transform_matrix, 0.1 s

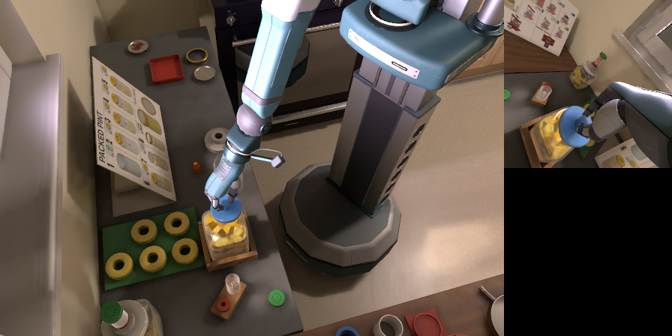R 626 22 1003, 0 0 -100, 100 1 0, 8, tips 15 30 124, 16 61 125, 7 45 62. Base. Camera 868 432 1828, -36 -44 -82, -76 65 -2
matrix: -0.009 1.000 -0.002 0.626 1.000 0.009 0.001 0.022 0.001 -0.002 -1.000 1.003; gripper: 0.008; thumb: 0.015 0.030 0.124; index: 0.016 0.061 0.125; middle: 0.007 0.045 0.062
base: 0.000 0.000 0.000

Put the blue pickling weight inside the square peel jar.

matrix: -0.009 1.000 -0.002 0.634 1.000 0.009 0.002 0.020 0.002 -0.002 -1.000 0.986; gripper: 0.000; thumb: 0.018 0.047 0.119; index: 0.018 0.045 0.120
